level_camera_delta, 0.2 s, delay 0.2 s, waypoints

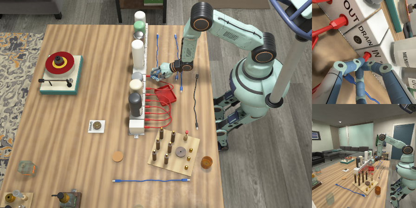R -33 1417 1023, -81 58 7, -22 -41 88, 1, tips 0 -7 146, -4 2 140, -13 -4 136. Base. Camera 1469, 0 87 50, 100 0 0

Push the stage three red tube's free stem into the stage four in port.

R499501499500500501501t500521484i502496499m521500490 B500500500
